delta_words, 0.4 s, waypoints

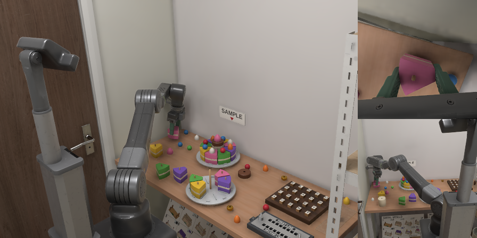R -85 952 1956, -16 98 8, 46 0 89, 53. Base. Camera 999, -3 41 91, 100 7 0

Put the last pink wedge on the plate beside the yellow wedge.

R right 34 up 72 near 136 ccw 4 close 10
